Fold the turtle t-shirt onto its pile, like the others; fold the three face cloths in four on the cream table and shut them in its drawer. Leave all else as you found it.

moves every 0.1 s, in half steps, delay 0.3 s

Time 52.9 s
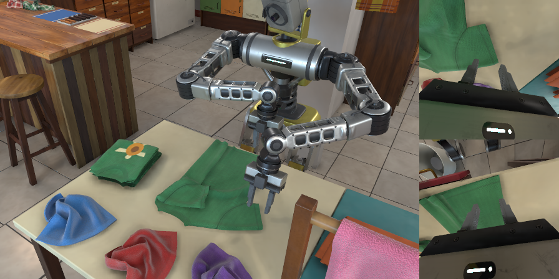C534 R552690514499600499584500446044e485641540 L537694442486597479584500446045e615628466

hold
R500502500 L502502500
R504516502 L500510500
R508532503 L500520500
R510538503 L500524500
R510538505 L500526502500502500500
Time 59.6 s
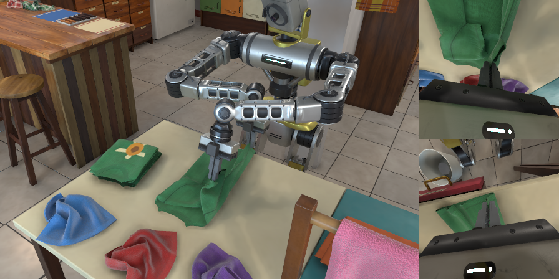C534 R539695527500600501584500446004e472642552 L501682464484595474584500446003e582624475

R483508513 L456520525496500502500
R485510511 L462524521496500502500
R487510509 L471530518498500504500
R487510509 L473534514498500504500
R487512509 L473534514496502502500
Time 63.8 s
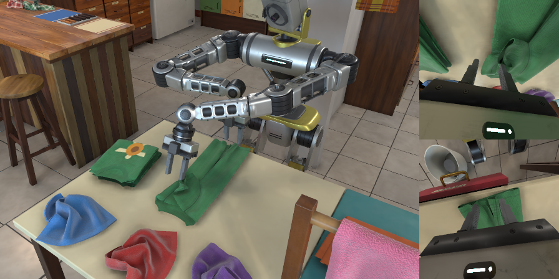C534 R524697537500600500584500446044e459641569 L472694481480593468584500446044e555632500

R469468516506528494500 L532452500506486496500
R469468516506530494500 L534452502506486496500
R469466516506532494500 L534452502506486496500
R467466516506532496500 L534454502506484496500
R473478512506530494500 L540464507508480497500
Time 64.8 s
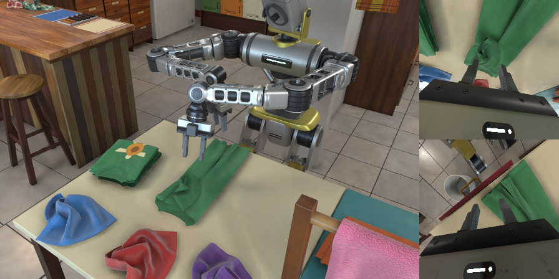C534 R511685543511599505548499412044e451634589 L491676484491597477596502473044e567622485

R484496503503530492500 L555486518514474497500
R486496503502530494500 L557486518514474499500
R486496503502528494500 L557486518514474499500
R484496503503528492500 L555486518516474497500
R484498503503530492500 L553486518516474497500
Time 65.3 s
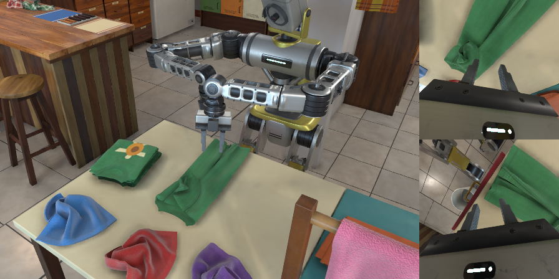C534 R507684544520598503521499402044e450634598 L507672489497599488600503498044e578621477

R486498503503530492500 L553486518514476497500
R490498501502520496500 L537490513508484499500
hold
L500500500
hold
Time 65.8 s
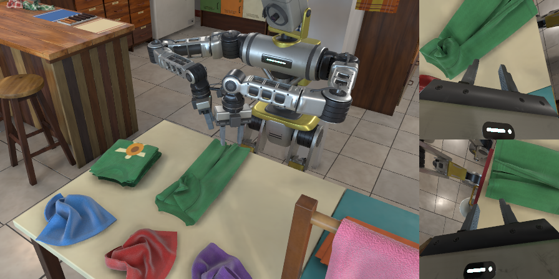C534 R503683545526597499495501400044e450633606 L521668493499600500598501520044e589622471

R500500500500500500503 L500500502502500500503
R502504498498506498500 L505510514506490502500
R504510496498514496500 L512522531510478505500
R504512496498518496500 L517528541512472507500
R504512496498520496500 L517528543511470509500
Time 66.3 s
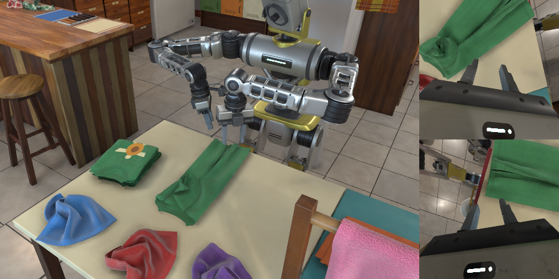C534 R503683545527596498493500400047e450633607 L521669495499600502597501524047e590622471

R504512496498520496500 L515530543511470509500
R504512496498518496500 L515530543512472507500
R504512496498518496500 L515528543514472507500
R504514496498520496500 L515528541513472509500
R504514496498520496500 L515528541511472509500
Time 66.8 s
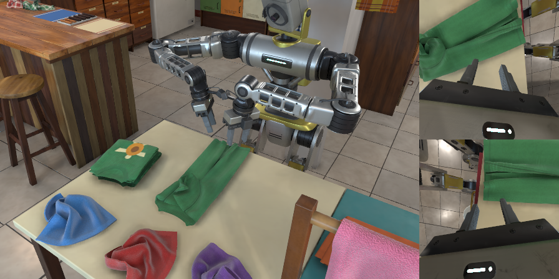C534 R505687544530595492475499403047e450634610 L526677507490599511587503550047e596630469

R502512494498518496500 L515528541512470507500
R504512494498518496500 L515528541512470507500
R504512496498518496500 L515528541512472507500
R504512496498518496500 L515528541513472509500
R502512496498518496500 L513528539511472509500
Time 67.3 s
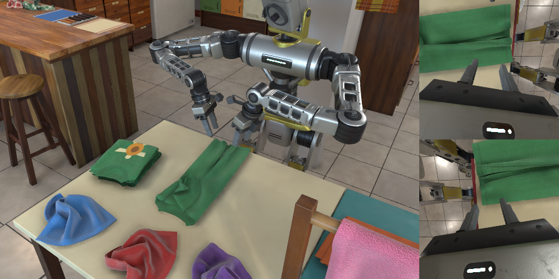C534 R506690542531594485458499409047e451636612 L530685518478596518569503572047e602638469

R502518496498514498500 L510530527508482505500
R502526498 L505534514
R502528498 L502536506
R502528498 L500536504500500500500
R502528498 L502536504
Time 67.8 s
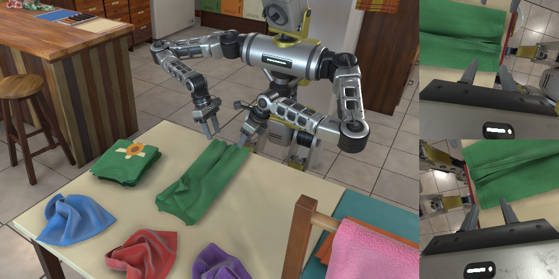C534 R506695541531593479446499416047e452637614 L533693526469593521554499584047e606647471

R502526498e498502494 L502534504
R500518500e498498498 L502524502
hold
hold
hold
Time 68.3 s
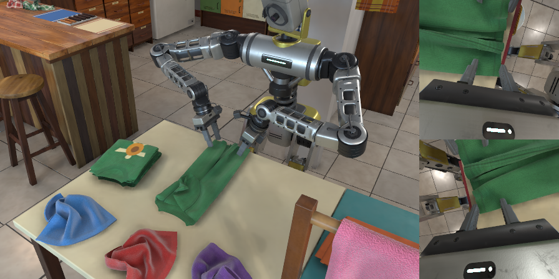C534 R507702541531593479446499416047e452639613 L533702528469593521554499584047e607652472

hold
R502502500 L498502500
hold
R500502498 L500504502
R500502498 L500504502
R500504500
R500504500500500498495 L498502500500500500495
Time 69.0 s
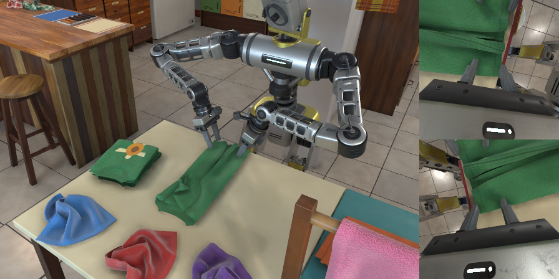C534 R507702541531593479446499416047e452639613 L533703528469593521554499584047e607652472

L498504500
R498502498502500500493 L498504498500500500495
R498502496 L498504496
R498502494500500500497 L496504496500500500496
R498502494 L496504496
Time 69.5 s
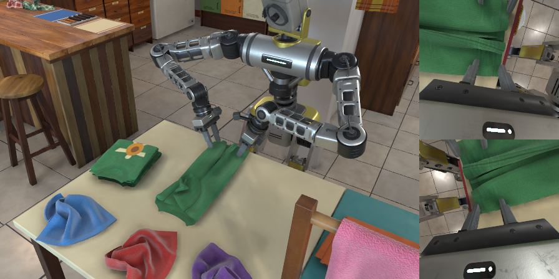C534 R507703541532593480446500416038e452640612 L533703527469593520554500584039e607652472

R498504496500500500495 L496504496500500500496
R496504496 L496504494
R496504496500500500497 L496504494500500500496
R496504494 L496506494
R498504494500500500495 L496504494500500498496
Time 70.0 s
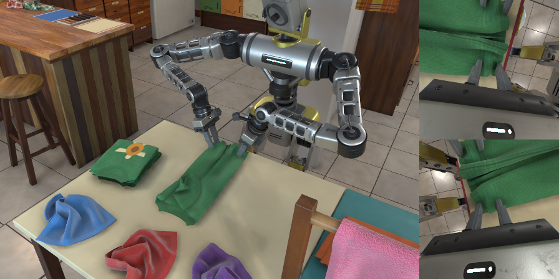C534 R507703540532593480446500416030e452640611 L532703527469593521554500584031e607652472

R496504496 L496504494
R496504496500500500496 L496506494500500500496
R496504494
R498504494500500502496 L498506494500498500496
R496504494 L496506494
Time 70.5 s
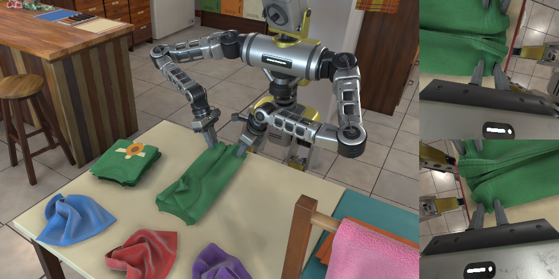C534 R506703538532592480446500416019e452640611 L531703526469593521554499584019e607652472

R496504496500500500495 L496504494500500498495
R496504494 L496506494
R496504494500500500494 L496506494500500500494
R494504494500500500494 L497506492500500500495
R494504494 L497506492
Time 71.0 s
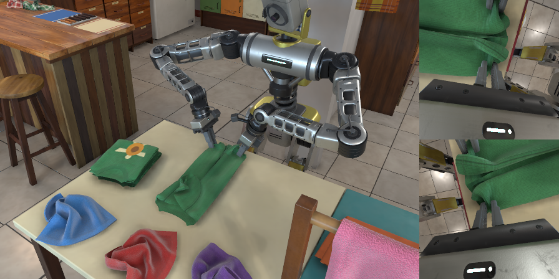C534 R505703537532593480446500416011e452641610 L531703525469593521554499584011e607652472

hold
hold
R498504498500500500490 L498506496
hold
R498506498
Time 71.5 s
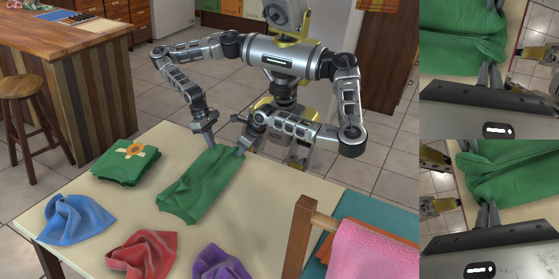C534 R505703536532593480447500415005e452641609 L530703524469593522554499584006e607651472

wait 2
R496488494500502502500 L497490492496498500500
R493470489498504504500 L495472486496498502500
R495460488 L495462486496498504490
R495458486498502502500 L495460484496498502500
R488456477498502502500 L488456475496498502500
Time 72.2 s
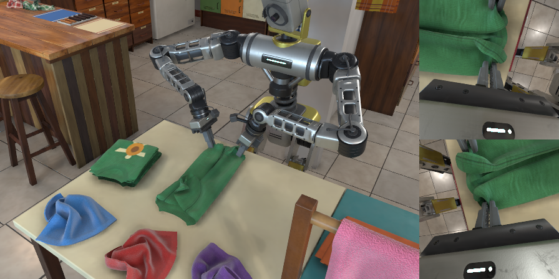C534 R504700535531593479446499416004e451640609 L529700522468593520554501584006e607650471

R482452469496502502500 L482452467496500502500
R482452465 L481450463496500502500
R483452463498502502500 L481452463496498502500
R481452463496502504500 L481452463498498502500
R481454463 L479454462498498502500
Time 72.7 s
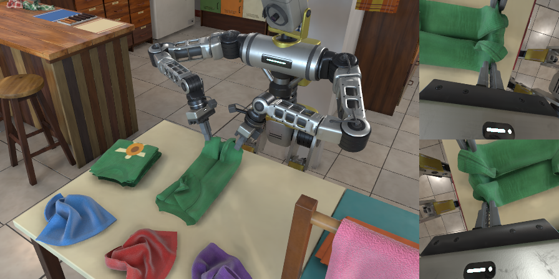C534 R500687528529593476444496417004e450636605 L526687515466593516553505585005e606642469

R481464463496502502500 L479464458496498504500
R479476458496502504500 L479476458496498504500
R477480456496502504500 L477480456496498502500
R477480458496502502500 L475480456496498502500
R477482458496502502500 L477480456496498504500
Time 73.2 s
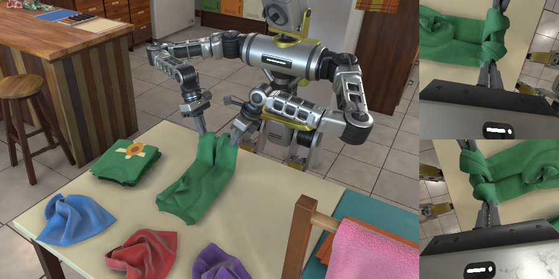C534 R495677518526593472443492418004e450633598 L520677504464592512551509586005e605636468

R477482458496502504500e502490474 L477482456496498504500
R479480458496502504500e502484474 L477482456496498504500
R479482458496502504500e504490472 L477482456496498502500
R477496456496502502500 L477496456496498502500
R475512456496502502500 L477510454496498504500
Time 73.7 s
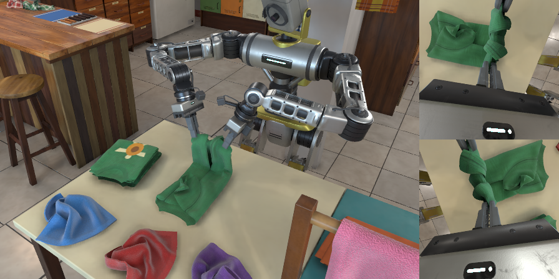C534 R488671506523592469442487419004e451631590 L513671492461592508549513586005e603633468

R475518456496502502500 L475518454496498504500
R477516458496502504500 L475518456496498502500
R477516458496502504500 L475518456496498502500
R475516456496502502500 L475516454496500502500
R475518456496502502500 L477516454496500502500
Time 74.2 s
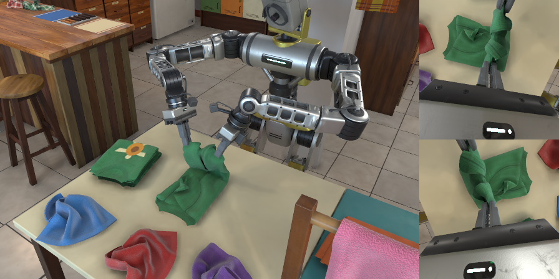C534 R482673494521592466441484421004e452632582 L507673479460591505547516587005e600633469

R477518458 L477516456496498504500
R479526460496502504500 L477524458496498504500
R481534463 L479534460496498502500
R480536467498502502500 L481538463498498502500
R480536467496502502500 L481536463498498502500
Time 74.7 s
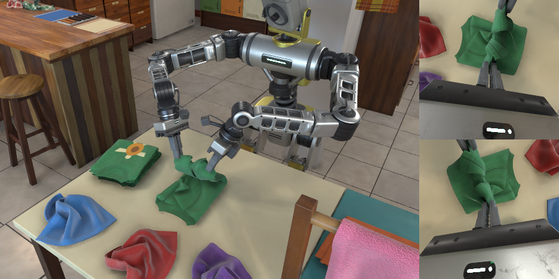C534 R475679482519591463440480422004e455635574 L500679467458591502546520586005e595635470

R480536465 L480536465496498504500
R480536467 L482536467
R484534475498502502500 L486534473
R489532483 L487530481
R491530487 L491530485
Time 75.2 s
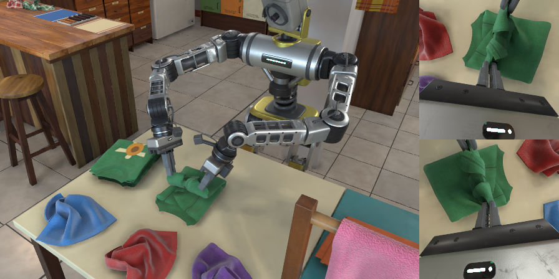C534 R470689473518590461440478423004e460639566 L494689457457590499545522587005e589639473

R493528487 L493528487
R497516492 L497516492
R498504498 L498504498
hold
hold
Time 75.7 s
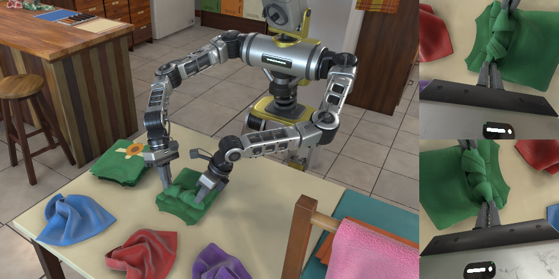C534 R467696469517590460439478424004e463642563 L492696453456590499545523587005e584642476

R496500496500500500510 L498500496500500500510
R494498494500500500517 L497498492500500500517
R495496492 L495496492
R495496492500500500509 L497498492500500500508
R494498494 L497498492
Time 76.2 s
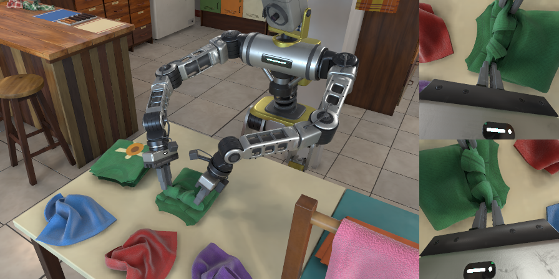C534 R467696468517590460439477424021e463642562 L492696452456590499545523587022e583642476

R494498494 L495498492
L496498496
hold
hold
R495500486492502505500 L491498489492496505500
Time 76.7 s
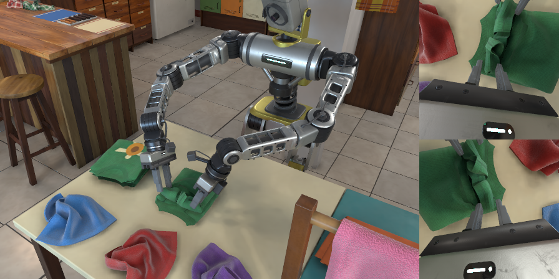C534 R465695467517590460439477424030e465641560 L490696450456590499545522587030e581641477

R490498471485506509500 L479494479483492509500
R488496465483508511500 L476494474483492511500
R488492469483506511500 L478490476483494511500
R489478489 L495480486
R487464507 L510464495498498502500
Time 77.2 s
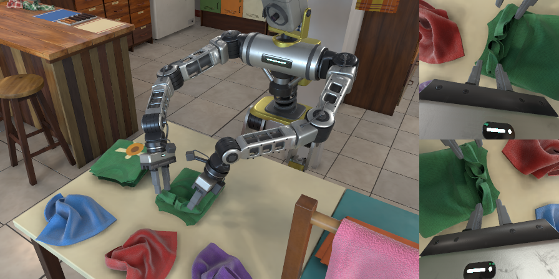C534 R464695461510587452438467428030e465642560 L487695446452587489539533586030e581641478

R489456515 L518458497502500500500
R489458517502500498500 L520458497
R487458517 L520458497504500498500
R491462515504498498500 L518462497
R493476510 L510476499502502498500
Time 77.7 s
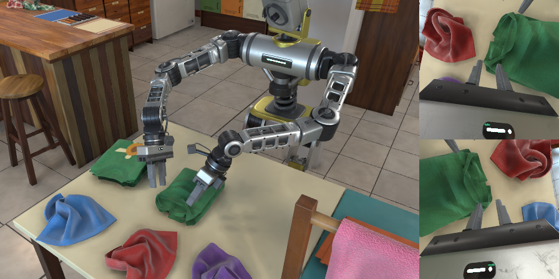C534 R460686462508585448438463430030e462638563 L489685444450585485537537585030e585637474

hold
hold
hold
hold
R522500502498486504512 L512500497500486500512
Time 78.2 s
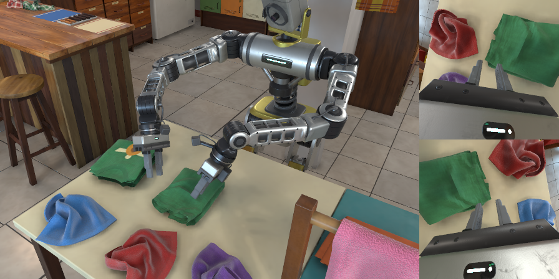C534 R459680465509586450439465429030e461636564 L491680444451586487538535586030e587635473

R542500503497472510500 L524500494502472500500
R550498505497468512500 L528498494504468498500
R548498505497468512500 L528498494504468498500
R548500507499468512500 L528498496504468498500
R550498505499468510500 L530500494504466498500
R550496503497468510500 L528500494504466498500
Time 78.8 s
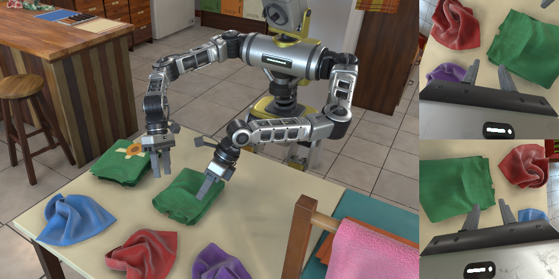C534 R468680465513586450456460420042e460636565 L496680443454587479521533592042e592634471

R548498505497468512500 L528500494504468500500
R548500507497466512500 L528498496504468500500
R548498505497466510500 L530500496504468498500
R548498505497468510500 L530500496504468498500
R548498505497468512500 L528500496504468498500
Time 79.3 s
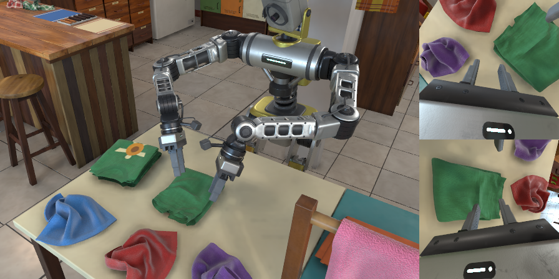C534 R481680467518587453488455412042e461636564 L504680441463588469491529595042e596633470

R548498505499468512500 L528498496502468498500
R548498505499468512500 L530498496502468498500
R548500507497468510500 L530500496504468498500
R548500507497468510500 L530500496504468498500
R548500507497468512500 L530498498504468498500
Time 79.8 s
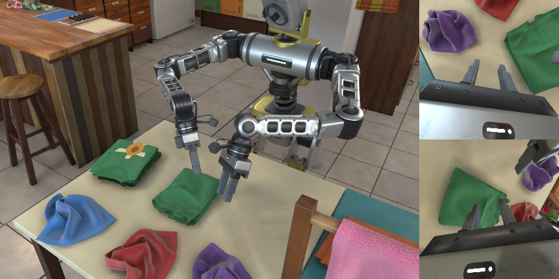C534 R495679468522588458521454414042e463635560 L513679440475589462462527589042e598633469

R548498505497468512500 L530498498504468498500
R548498505499468512500 L530498496504468498500
R548498505499468510500 L530498496504468498500
R548498505497468510500 L530500498504468500500
R546498507497468512500 L528500498504468500500
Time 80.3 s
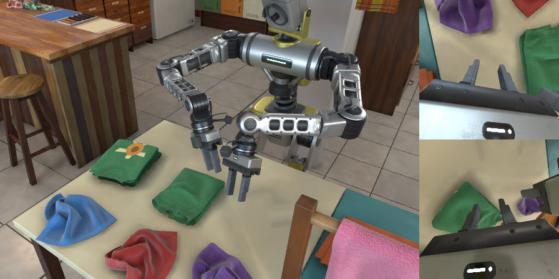C534 R508679470525590463551456426042e466634556 L521679439488591460437524574042e600632469

R546498507497468512500 L530500498504468498500
R546500507497468512500 L530498498504468498500
R548500507497468510500 L530498498504468498500
R548498505497468510500 L530500500504468498500
R546498505497468512500 L530500500504468498500
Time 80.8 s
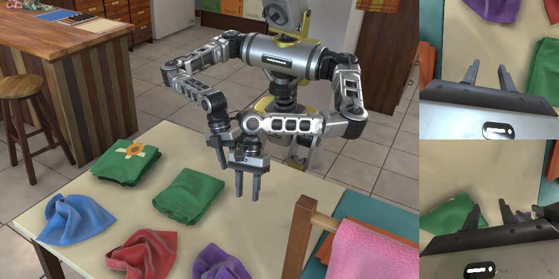C534 R521679472525592469576461447042e471633550 L530679438501592462417522552042e601632468

R546498505499468512500 L530498498502468498500
R546500507499468512500 L528498498502468498500
R546500507497468512500 L528500500504468498500
R548498505497468510500 L530500502504468498500
R544498505497470510500 L528500500504470498500
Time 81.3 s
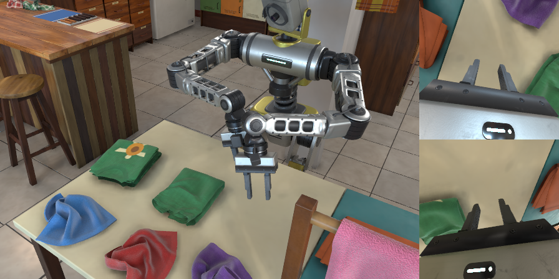C534 R534678473524594475592470475042e478631543 L538678438513593467405522524042e602632468

R526500504500482506500 L516500499502482500500
R506500502500494502500 L504500500500494500500
hold
hold
B500500499
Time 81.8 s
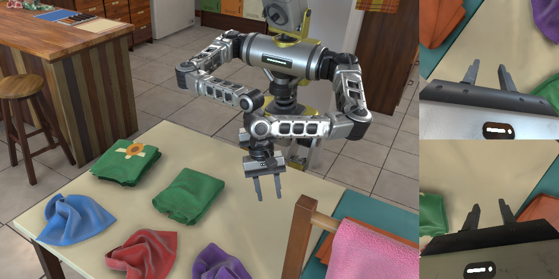C534 R544678475521595479597478498042e483629539 L544678438521594474402522502042e603633468

B502500489
B506500472
B510500457
L496500500 B511499452
B510499458
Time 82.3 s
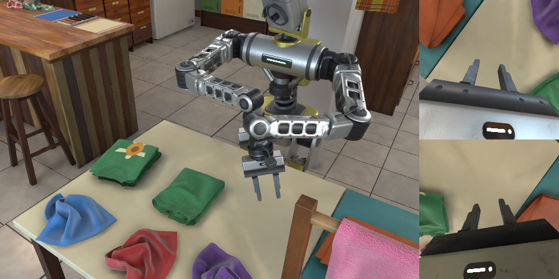C534 R541678475521595478597478496042e481629542 L541678438520594473403522504042e598633466

B506500474
hold
R504500498 L506500498 B500500499
B500500499
B501500496
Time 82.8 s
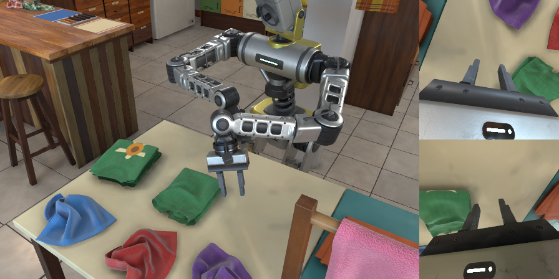C534 R523678477518595476596477482042e474629551 L517678441517594471404523518042e580633461

B501500494
B502500492
B502500490
B502500489
B503500488
